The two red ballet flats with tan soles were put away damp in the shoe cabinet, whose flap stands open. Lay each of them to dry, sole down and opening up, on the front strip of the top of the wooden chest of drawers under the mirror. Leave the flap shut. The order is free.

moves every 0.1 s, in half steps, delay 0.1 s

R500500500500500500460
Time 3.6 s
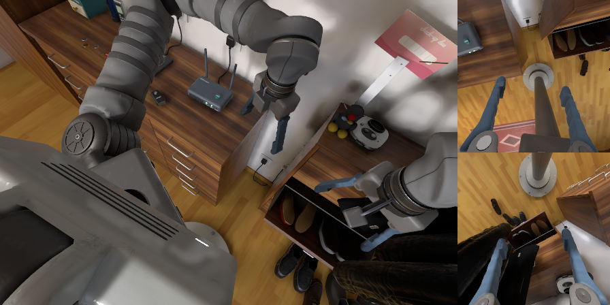C563 R571619277500600500446500584124e590557196 L532628334500600500554500416124e471575390

R478504496504504506460
R441508490509510513460
R405516487516518523500
R379526487520522531460
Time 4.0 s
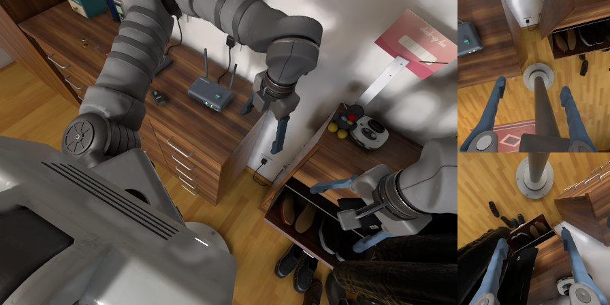C563 R566620276496600503449496586113e590558195 L532628334500600500554500416124e471575390

R373536489523526534473
R373544493523526538500
R384554502521526543500e526576470
R396564509519526545500
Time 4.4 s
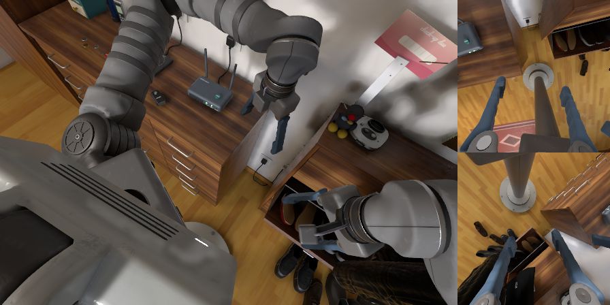C563 R546626275480597517463477590075e594567190 L532628334500600500554500416124e471575390

R411574520517524547500
R424584528516524549500
R440594534514522549500
R453604540514522549500
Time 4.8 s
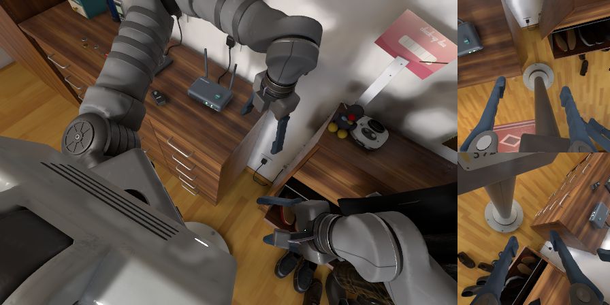C563 R532638278460587529483462591074e599581187 L532628334500600500554500416124e471575390

R465610539513522547500
R471616536513524547500e502626472
R478620528513528543500
R483624521513530541500
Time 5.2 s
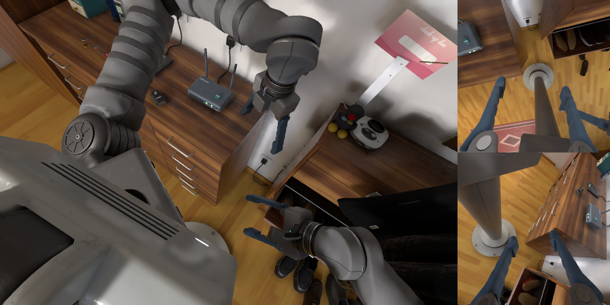C563 R526656284443572540506454589074e601601185 L532628334500600500554500416124e471575390

R491626513513532539500
R496626504513536537500
R504626498511538535500
R509624491510540533500
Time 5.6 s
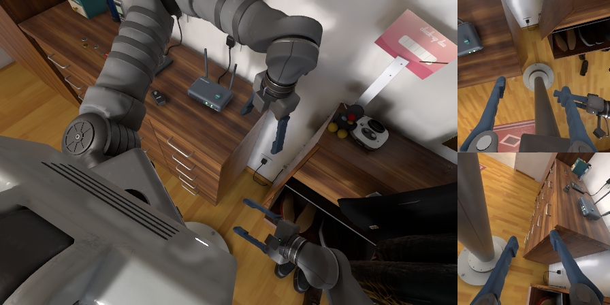C563 R524675287437555556532453582074e597621176 L532628334500600500554500416124e471575390

R517620489508542531500
R525616486508544527500
R535608485506546524500
R545602485504548522500
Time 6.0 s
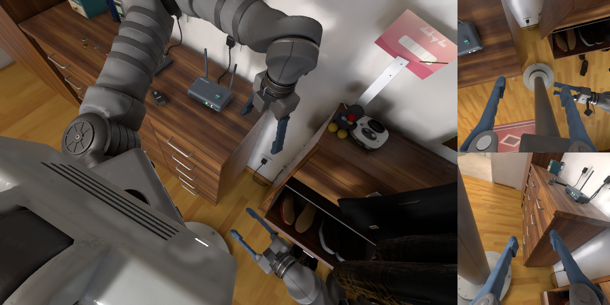C563 R527694285443540572557457570074e588637165 L532628334500600500554500416124e471575390

R551594486499548520500
R557588486497550520500
R563580487495550518500
R567574487495552516500
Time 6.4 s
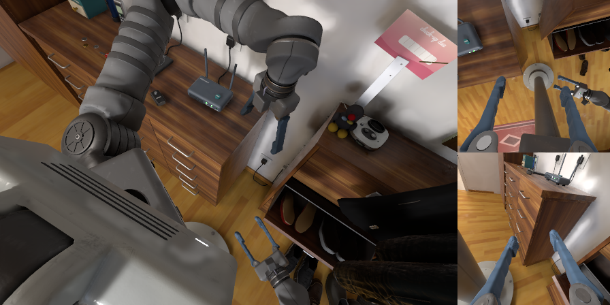C563 R535709284460534585578465551074e574650155 L532628334500600500554500416124e471575390

R573566489493552515500
R576562491491550515500
R580556492489550515500
R582550494487550515500
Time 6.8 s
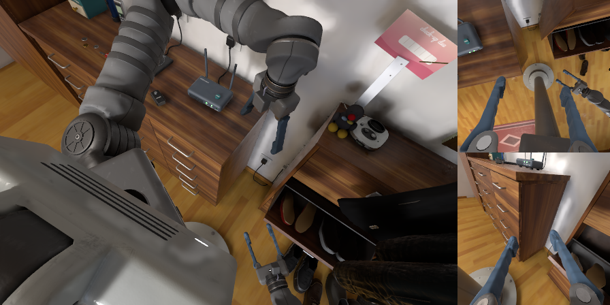C563 R547720282481535592592474529074e561658148 L532628334500600500554500416124e471575390

R584546496485550515500
R586542498485548515500
R588538498483548515500
R590534500481546517500
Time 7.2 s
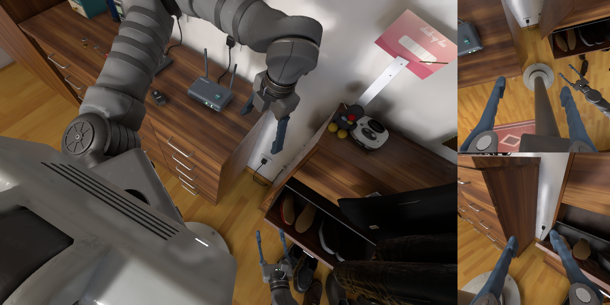C563 R560727281503542591599484504074e557661148 L532628334500600500554500416124e471575390

R590530502479546518500e540496531
R592528501479544518500
R588528502477544518500
R590528502477544518500
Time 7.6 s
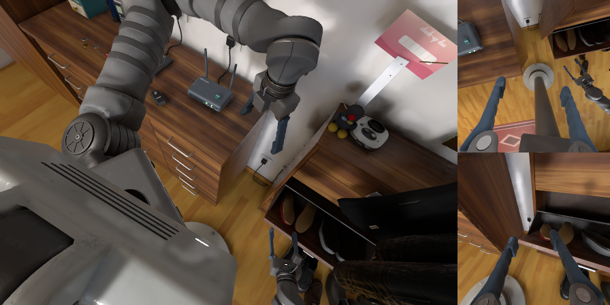C563 R575732282520552583598493480074e562660152 L532628334500600500554500416124e471575390

R590530504475544518500
R592534503475544518500
R588542504477542518500
R585548504479540516500
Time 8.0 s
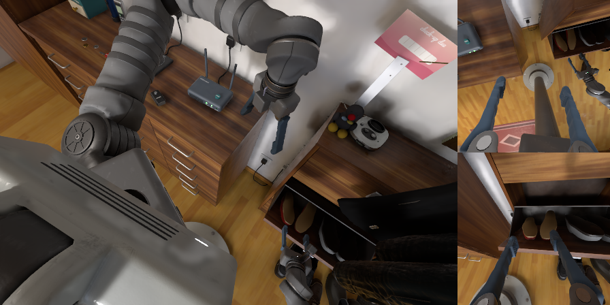C563 R590737282533565569591498458074e569661160 L532628334500600500554500416124e471575390

R571558507483532513500
R557566508487524511500
R537556507490516507500
R520536505
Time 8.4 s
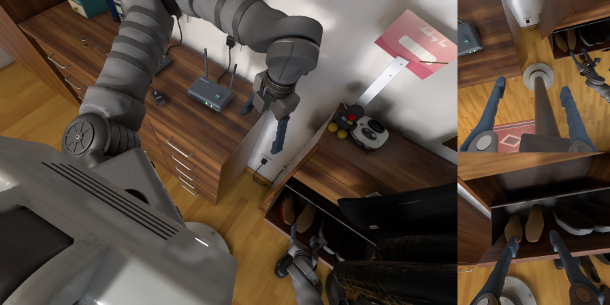C563 R602747283539573556582500443074e572664170 L532628334500600500554500416124e471575390

R508516501
hold
hold
hold
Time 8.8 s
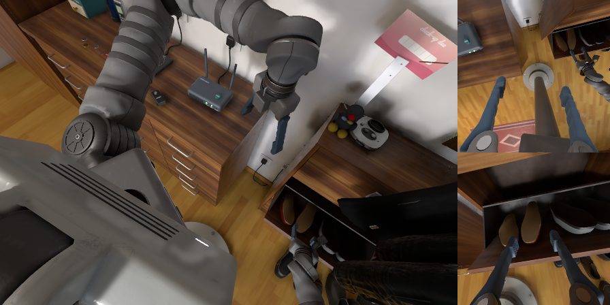C563 R603750284540575554580500441074e572666173 L532628334500600500554500416124e471575390

R505520508
R509540517
R516554527500498498500
R520556533
R527552536
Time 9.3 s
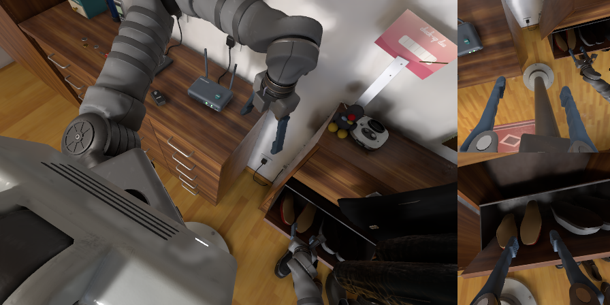C563 R604755286540574554581500441074e571669177 L532628334500600500554500416124e471575390

R529550540500500500500
R531548542
R529546542
R529544538
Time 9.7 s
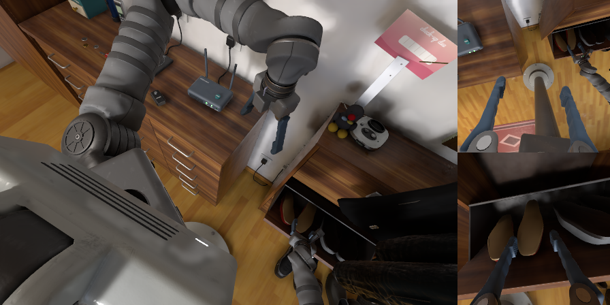C563 R609763292539574554581500441074e571672186 L532628334500600500554500416124e471575390

R522536530
R515522519
R507512512
R502504504
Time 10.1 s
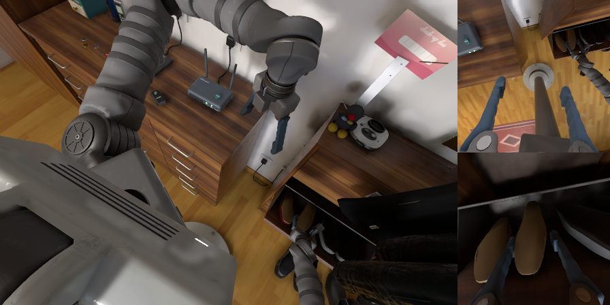C563 R613769297540574554581500441074e570674195 L532628334500600500554500416124e471575390

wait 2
R500500500500500500460 L500500500500500500460
R500500500500500500460 L500500500500500500460
R500500500500500500460 L500500500500500500460
hold
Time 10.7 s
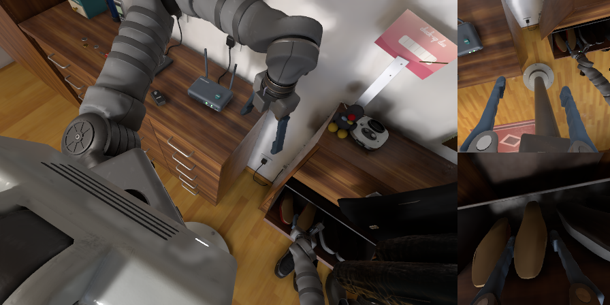C563 R613770298540574554581500441074e570674196 L532628334500600500554500416124e471575390

R500500500500500500460 L500500500500500500460
R502500498500500500490 L500500500500500500473
R502500498500500500490
R502500498500500500490
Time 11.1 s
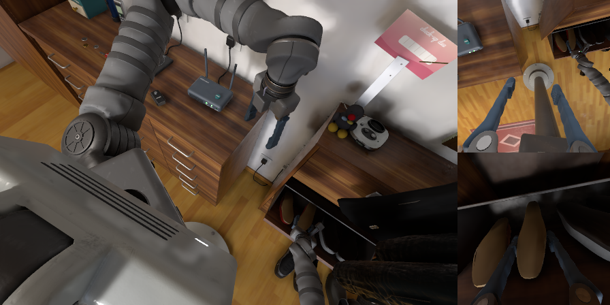C563 R613770298540574554581500441056e570674196 L532628334500600500554500416084e471575390

R498498498500500500490
R489484487500500500490 L502504506494496494500
R480466473 L505510512489494489500
R471450462 L505514520483490483500
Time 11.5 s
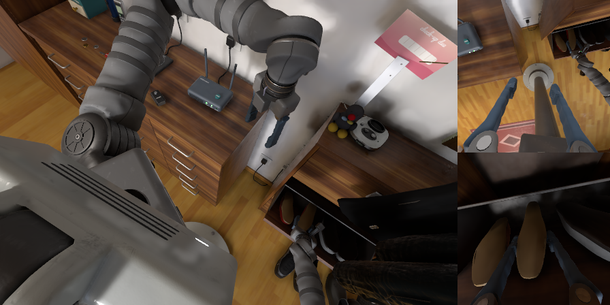C563 R613769297539575554581500441056e571674195 L532628334501600499555499416077e470575390

R467440456 L508516524478488479500
R462432453e498478418 L510518527476486476500
R462424449 L510520529474484474500
R460420447 L512520529472484474500
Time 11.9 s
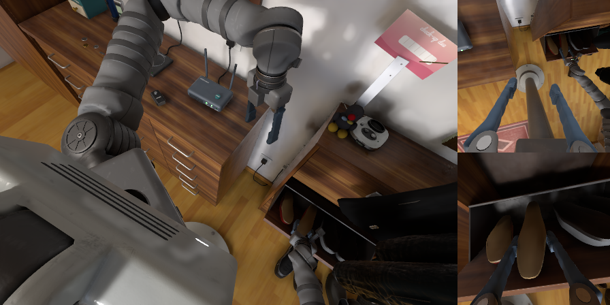C563 R608760291540575554581500441055e571671184 L533631337511599489559484421077e461583394

R460416451502500500500 L512520529472484474500
R453418465504502506500 L512520531472484474500
R445420482509502511500 L512520529474484474500
R426424507516504521500 L514520529474484474500
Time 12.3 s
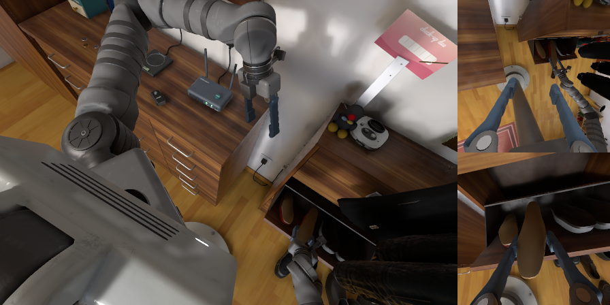C563 R601747283539574554581500441055e571666171 L535634342527593476561464430077e447594397

R410428527522506528500 L514520529474484472500
R399434541529508534500 L516520529474484472500
R397438552531510538500 L516518529474484472500
R402440555531510540500 L516518527474484474500
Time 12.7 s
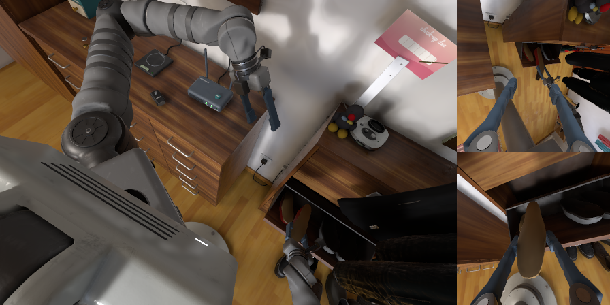C563 R588735285531573560577518439055e571663166 L537638347543583466560445442077e433601397

R406438559531508540500 L516518527474484474500
R414432558531508542500 L516516527474482472500
R422426556531506542500 L516516525474482472500
R432420555529506542500 L516514523474482472500
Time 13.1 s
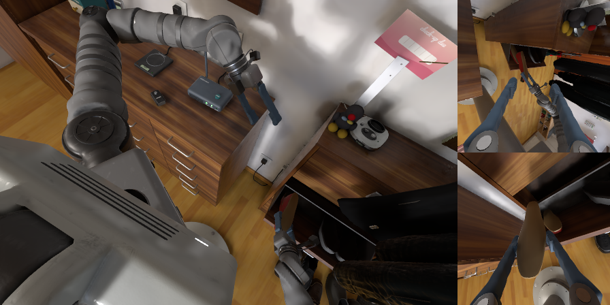C563 R572726294519568571567544440055e568666166 L540641351558570459555429457077e421606394

R442414554529506540500 L516514521474482474500
R450408554529506540500e497510510 L518512521474480474500
R456404553531506542500e497510512 L517510519474478474500
R464400555531506542500e499508514 L517508515476478474500
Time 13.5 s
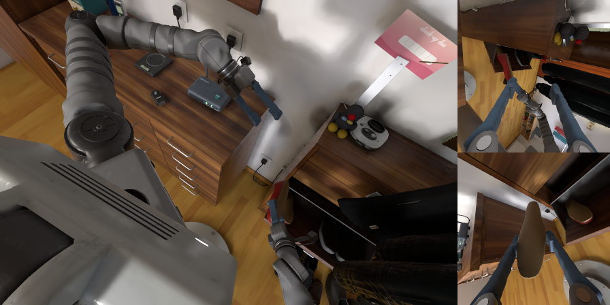C563 R562712303507558581552567447055e568667168 L543643354572554456547416473077e413607392

R472398554531506542500e501508518 L515506513476476476500
R478394554531506540500e504510522 L515504509478476479500
R484390553531506540500e502510526 L513500507481478481500
R492388553531506540500e504512528 L512500503485480485500
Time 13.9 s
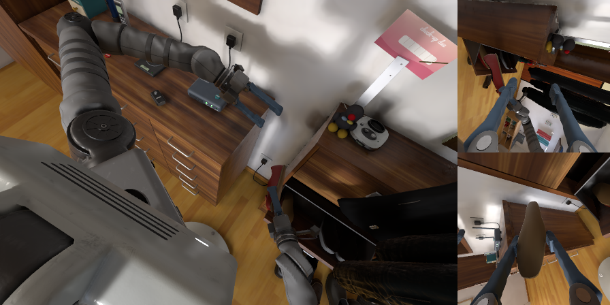C563 R557696312498544590532585459055e568669170 L545644357583538459537408491077e409608390

R496388552531504542500e504512532 L510500503489484487500
R502388550531504542500 L506500502493488492500
R505390548531504542500 L502500502496494496500
R507390548531504540500
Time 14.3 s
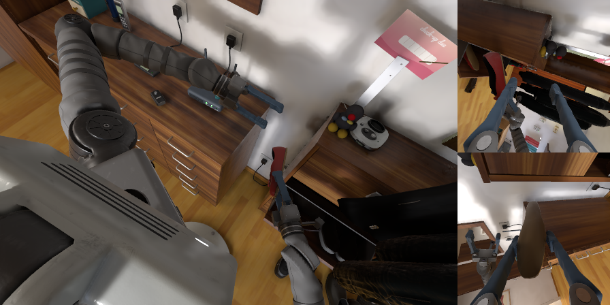C563 R556678320492528596510596473055e568670175 L547644357589528465531405501077e407609389

R511390547529504540500
R511394545529504540500
R513400541527504538500
R510414533524504532500
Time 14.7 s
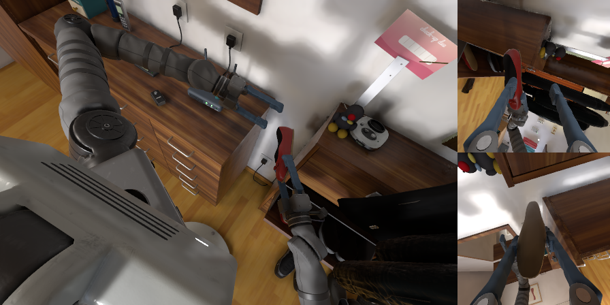C563 R557660328490510599487599489055e569672182 L547644357590528466530405502077e407609389

R510428527520502525500
R507454518513502517500
hold
hold
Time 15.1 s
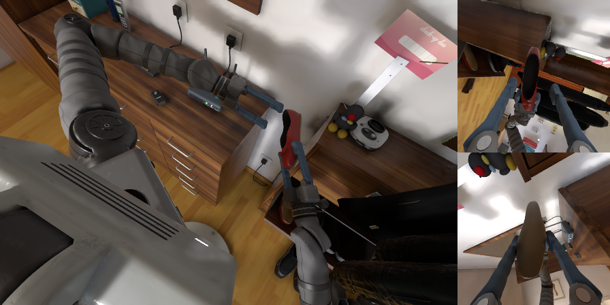C563 R559648333491496599471596501055e568675189 L547644357590528466530405502077e407609389

hold
hold
L520508493500496498500
L537516483500494496500
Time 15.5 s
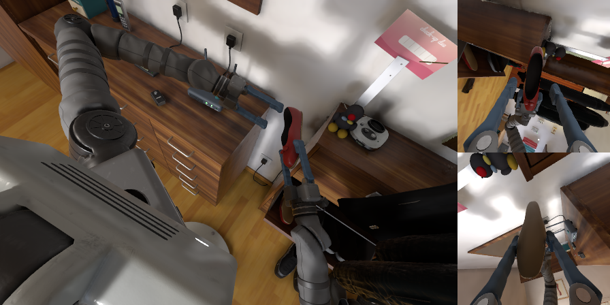C563 R559647333491495599469595502055e567676189 L547644357590528466530405502077e407609389

L543516481500494494500
L535512483e543496517
L529508486498498496500e541480517
L525508488500498498500e543464517
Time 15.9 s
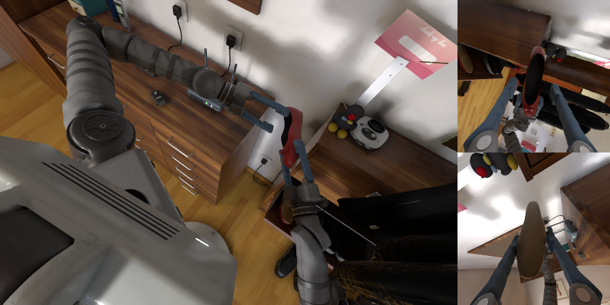C563 R559647333491495599470595502055e567676189 L553646355591525468528404503077e414611392

L523508490e545462515
L524510492500498500500e545464515
L531514492500498500500e555468516
L541516489
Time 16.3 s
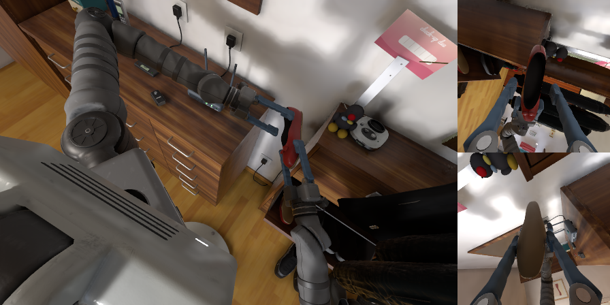C563 R559647333491495599470595502055e567676189 L557647353592524469526404504077e421605394

L545514487500498500500
L541512489
L527508492
hold
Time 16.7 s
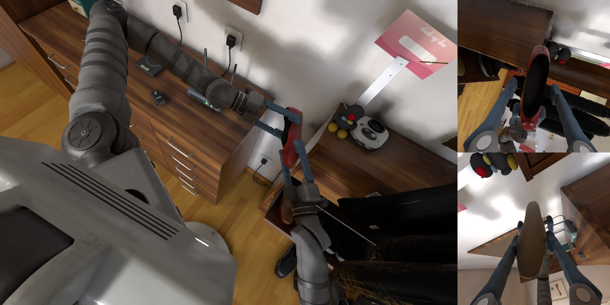C563 R559647333491495599470595502055e567676189 L564649351592524470526404504077e431601397

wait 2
L500500500
hold
L500500500500500500460
L500500500500500500460
L500500500500500500460
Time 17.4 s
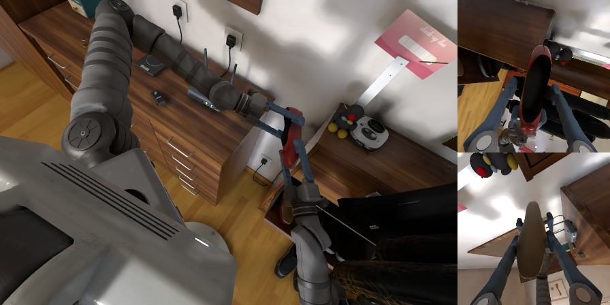C563 R559647333491495599470595502055e567676189 L566650350592524470526404504077e434601397

hold
L500500500500500500460
L500500500500500500460
R500498500 L500500500500500500490
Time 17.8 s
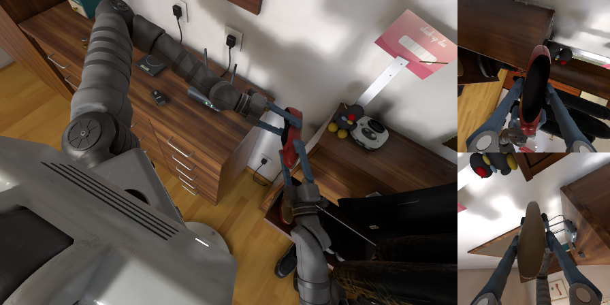C563 R559647333491495599469595502054e567676189 L566650350592524470526404504046e434601397

L500500500500500500490
L500500500500500500490
R500498500502500498490
hold
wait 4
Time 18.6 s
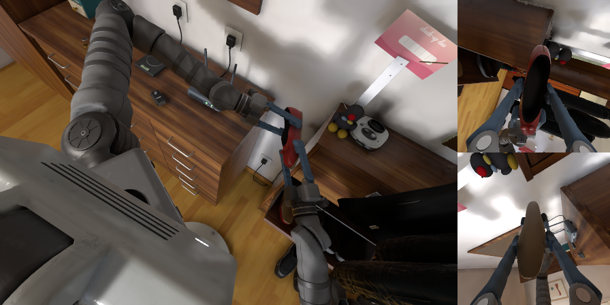C563 R559647333491495599470595502053e567676189 L566650350593523470526403504046e434601397

hold
R500500500500500500530
hold
hold
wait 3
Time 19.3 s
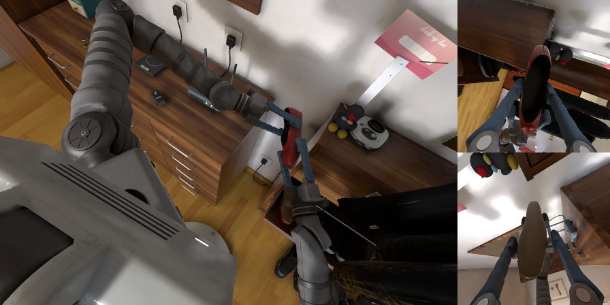C563 R559647333491495599470595502083e567676189 L566650350592524470526404505047e434601397

R501502484
R503502454e498488450
R507504425e500474416 L497500508
R507504407 L490500525500500502500
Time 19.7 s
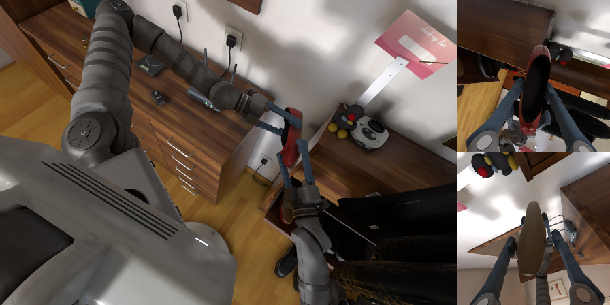C563 R559647331491495599470595502083e567675187 L566650350592524470526404504047e434601397

R507506409 L477502546497498508500
R504510421500500498500 L458504561493494515500
R502520442497500492500 L439508567490492523500
R497534460493500486500 L423510566486490531500
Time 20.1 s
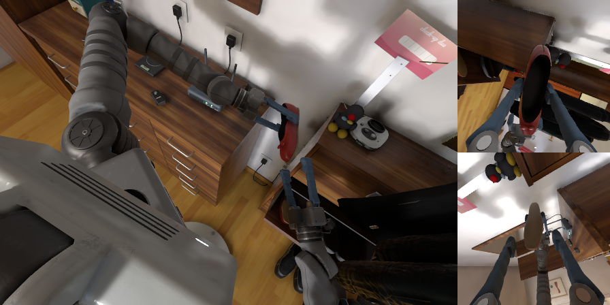C563 R561648317491496600470595502083e568669170 L563650356592527471530405506047e427603396

R494552476488498479500 L412512560484488535500
R489570491484498471500 L408514555483486539500
R488586499479500465500 L409518551485484541500
R486598507477500462500 L411518545485482541500
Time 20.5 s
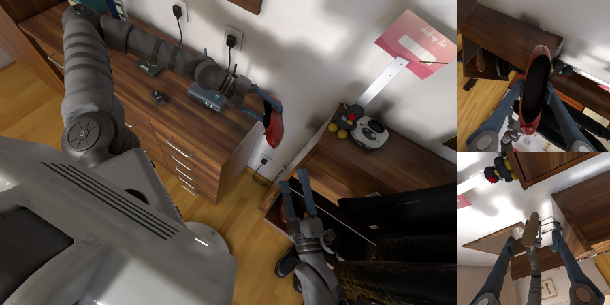C563 R560655312491502600480598496083e568664164 L549652366587541474545412516047e412604391

R488604507475500458500e485522511 L415518540487482541500
R490608505475498458500e487520513 L419516538489480541500
R494610500475498456500e487518511 L422516534491480539500
R498614496473496458500e491512509 L424518532493478541500
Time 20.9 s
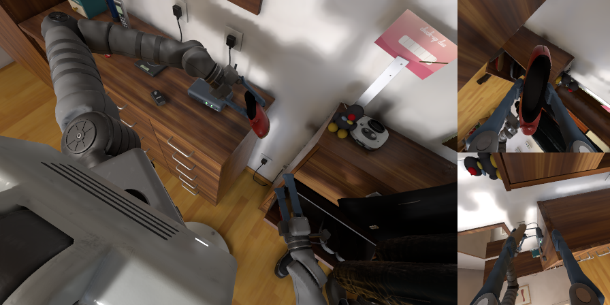C563 R558671313493516598503599484083e566666165 L535655373579558478562426527047e401606386

R503614490473496458500e494508506 L424518530493476541500
R509614483471494458500e498504504 L426518529495476540500
R514612477471494458500 L426516527495476540500
R520612474471494458500 L428516525497478538500
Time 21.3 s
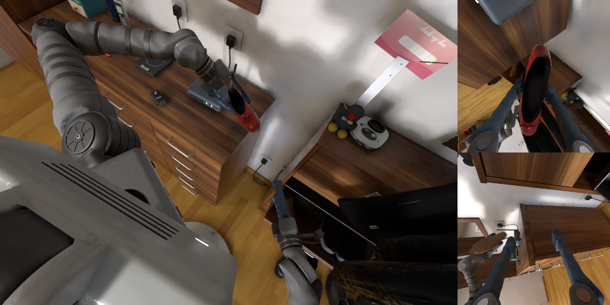C563 R558690311496532595526592470083e565668166 L523658378567573485572442539047e396608383

R524610472471494458500 L427516523497478538500
R528606470471492458500 L425518521497476540500
R532602470471492460500 L425516519497476540500
R536596467471492460500 L425514515497476540500
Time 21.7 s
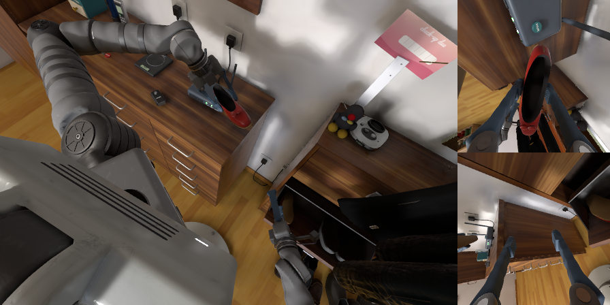C563 R561708307502547588548577458083e565668166 L511661382551585491577459550047e394609382

R542590465471492460500 L423510512497476538500
R548584464469490460500 L422508508499476538500
R554574464469490460500 L422508504499476538500
R559568462469488462500e517492511 L424508501499476538500
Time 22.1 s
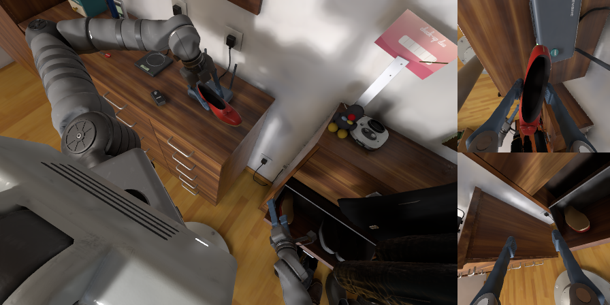C563 R568723302510559580565557450083e567668168 L498663385533594495576477561047e394608381

R563564461469488462500 L428514499499476536500
R566560463471488464500 L434524499498480532500
R562564467471488466500 L444538500500484528500
R556572476476490470500 L454554499500486524500
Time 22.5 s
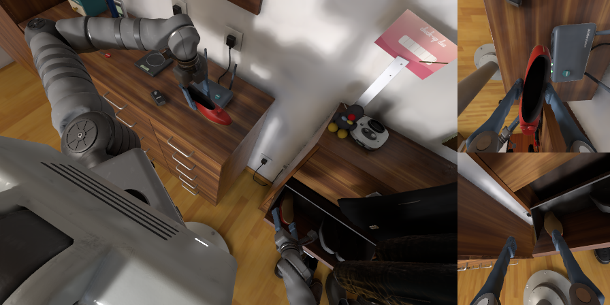C563 R578733296518568571579533448083e569666169 L486665385514599498570491571047e394607381

R545576485480492475500 L466564498499490518500
R530578494487494483500 L478568500
R516562501 L488556499500496506500
R506540502496498496500 L494534500500498502500
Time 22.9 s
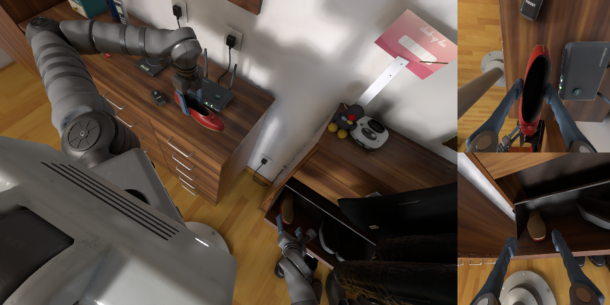C563 R586745293526573564585514449083e570668173 L480674385503600498566500576047e394607382

R502518502
L500504500
hold
hold
